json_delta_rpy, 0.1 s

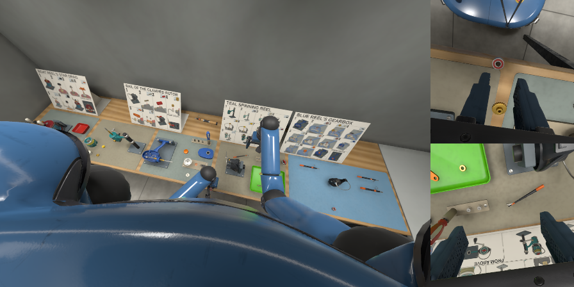R 510 -138 204, 0 0 -100, 0 100 0, 94. L 273 86 71, -1 0 -100, 0 100 0, 32. Base. Camera 93 13 936, 47 10 -88, 21 -98 0

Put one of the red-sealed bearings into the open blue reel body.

{"right": {"position": {"x": -0.1, "y": -22.8, "z": -0.1}}, "left": {"position": {"x": -1.3, "y": -0.5, "z": -3.9}, "grip": 0.35}}
